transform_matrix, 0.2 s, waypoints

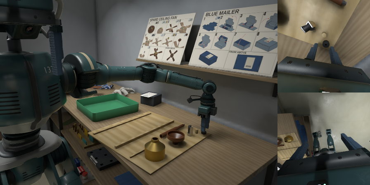R 405 -99 423, 0 0 -100, 0 -100 0, 110. L 370 695 47, 1 0 -100, -11 99 0, 40. Base. Camera 756 -196 477, -66 70 -26, 72 69 1
right matrix: 1.000 -0.001 0.000 0.405 -0.001 -1.000 0.001 -0.099 0.000 -0.001 -1.000 0.423; gripper: 0.110
left matrix: -0.994 -0.106 0.007 0.370 -0.106 0.994 -0.004 0.695 -0.007 -0.005 -1.000 0.047; gripper: 0.040
base: 0.000 0.000 0.000

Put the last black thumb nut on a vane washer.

right matrix: 1.000 -0.001 0.000 0.405 -0.001 -1.000 0.001 -0.100 0.000 -0.001 -1.000 0.423
left matrix: -0.994 -0.105 0.007 0.364 -0.105 0.994 -0.004 0.702 -0.006 -0.005 -1.000 0.024
base: -0.001 0.000 0.001
